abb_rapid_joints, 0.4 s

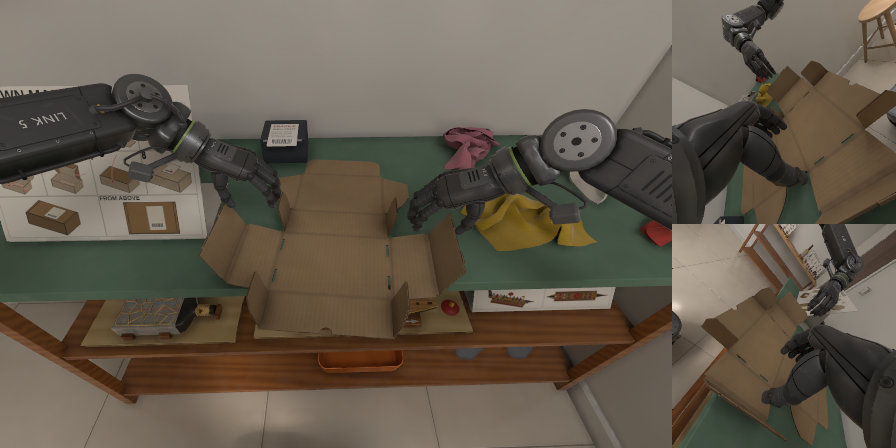R joints 77 65 -69 112 111 -63 -45, 469 -178 139, 14 10 -99, 10 99 11, 59, tips 13 5 105, 17 75 106, 3 78 106, -11 78 102, -23 79 90. L joints 108 45 -111 87 -37 58 106, 535 132 142, 8 -14 -99, 11 98 -13, 64, tips 13 -1 105, 18 -76 105, 3 -78 105, -11 -78 102, -23 -81 89. Torso joints 597. Base. Head -2 45. Camera 135 -2 489, 70 -2 -71, -3 -100 0
T_ROB_R: MoveAbsJ [76.9,65.0,-68.8,111.8,111.2,-62.7,-44.5], vmax, fine, tool0;
T_ROB_R: g_MoveTo 58.8;
T_ROB_R: Set_thumb [13.1,5.5,104.8];
T_ROB_R: Set_index [17.4,75.3,106.3];
T_ROB_R: Set_middle [3.0,78.5,105.5];
T_ROB_R: Set_ring [-10.8,77.6,102.0];
T_ROB_R: Set_little [-23.4,79.0,90.1];
T_ROB_L: MoveAbsJ [107.8,45.5,-111.3,87.4,-36.5,57.7,106.1], vmax, fine, tool0;
T_ROB_L: g_MoveTo 63.6;
T_ROB_L: Set_thumb [12.6,-0.6,104.6];
T_ROB_L: Set_index [17.7,-75.7,105.2];
T_ROB_L: Set_middle [3.1,-77.9,105.4];
T_ROB_L: Set_ring [-10.7,-77.6,102.0];
T_ROB_L: Set_little [-23.0,-80.8,89.4];
Set_torso [596.5];
Set_base [0.0,0.0,0.0];
Set_head [-1.7,45.3];

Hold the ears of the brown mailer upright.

T_ROB_R: MoveAbsJ [78.6,67.1,-70.8,134.6,90.8,-57.4,-22.0], vmax, fine, tool0;
T_ROB_R: g_MoveTo 36.5;
T_ROB_R: Set_thumb [13.1,15.3,104.6];
T_ROB_R: Set_index [17.4,62.9,105.2];
T_ROB_R: Set_middle [3.0,66.4,105.0];
T_ROB_R: Set_ring [-10.8,64.9,102.1];
T_ROB_R: Set_little [-23.5,67.6,91.8];
T_ROB_L: MoveAbsJ [107.3,23.6,-111.6,78.7,-36.0,44.9,115.6], vmax, fine, tool0;
T_ROB_L: g_MoveTo 38.3;
T_ROB_L: Set_thumb [12.5,-14.0,104.6];
T_ROB_L: Set_index [17.7,-67.0,105.5];
T_ROB_L: Set_middle [3.1,-69.6,105.5];
T_ROB_L: Set_ring [-10.7,-65.2,102.0];
T_ROB_L: Set_little [-23.1,-66.8,92.0];
Set_torso [595.1];
Set_base [0.1,-0.2,0.0];
Set_head [-1.6,45.3];
